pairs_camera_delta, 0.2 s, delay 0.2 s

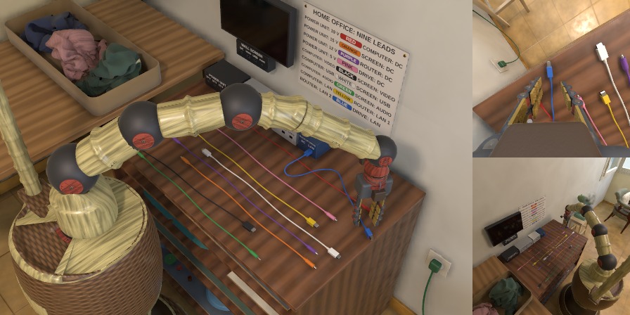R 382 178 1666, 2 70 71, -97 18 -15, 44. Base. Camera 2063, -2 -70 -71

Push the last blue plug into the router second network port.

position x=-5 y=+0 z=+27 rotation rx=+0.0 ry=+1.3 rz=+1.4 grip=-25
